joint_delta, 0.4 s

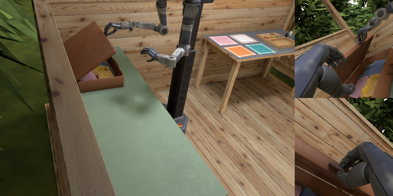R joints 10 -6 -1 103 16 -15 -16, 553 -251 349, 72 -6 -69, 69 -6 72, 4, tips 16 37 124, 21 56 125, 4 56 125, -12 56 121, -27 53 109. L joints 50 7 -12 83 88 -103 -91, 410 195 322, 32 -70 -64, -27 58 -77, 55, tips 15 -12 124, 21 -82 125, 4 -82 125, -12 -82 121, -27 -81 111. Torso joints 828. Base. Camera 1278 1702 1165, -43 -70 -58, -88 47 9

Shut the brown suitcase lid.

R243431715457739651307496t500518493i500492497m500497499r500499499l500500500 L500499500501500500500501t500500500i500500500m500500500r499500500l499497498 B500500500
